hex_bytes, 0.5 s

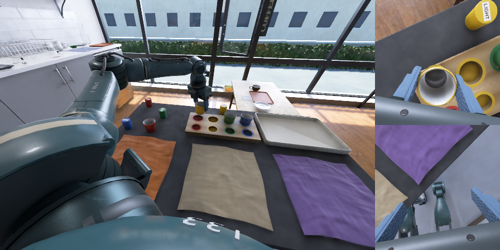R 355 212 33, 0 100 0, 73 0 -68, 110. L 71 340 568, 18 97 17, 68 1 -73, 55. Base. Head 43 39. Camera 1191, 0 63 77, 100 0 0

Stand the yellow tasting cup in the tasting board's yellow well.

8008008008008008000008B2B2887E7EC7FE8728A3800800800800800
